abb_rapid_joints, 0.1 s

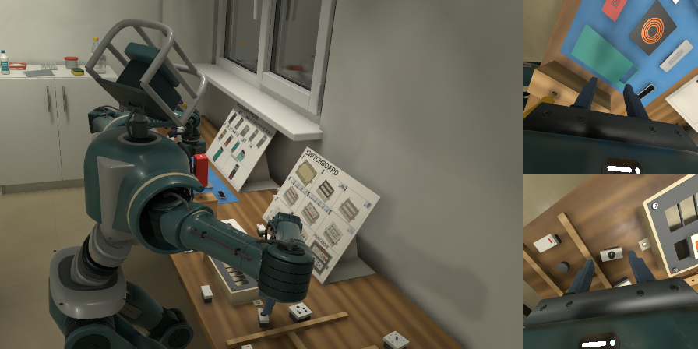R joints 104 70 -118 136 -88 78 -101, 281 -251 70, -14 4 -99, 27 96 0, 61. L joints 114 102 -111 120 -93 95 -47, 299 457 117, 0 0 -100, 91 41 0, 48. Torso joints 271. Base. Camera -194 -1115 814, 41 83 -38, 91 -41 9
T_ROB_R: MoveAbsJ [104.2,70.4,-117.6,135.8,-88.4,78.3,-101.0], vmax, fine, tool0;
T_ROB_R: g_MoveTo 60.7;
T_ROB_L: MoveAbsJ [114.5,102.2,-111.2,120.3,-92.7,95.0,-46.7], vmax, fine, tool0;
T_ROB_L: g_MoveTo 47.9;
Set_torso [271.2];
Set_base [0.0,0.0,0.0];

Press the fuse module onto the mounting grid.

T_ROB_R: MoveAbsJ [104.2,70.2,-117.6,135.7,-88.3,78.3,-100.9], vmax, fine, tool0;
Set_base [0.1,0.0,0.0];
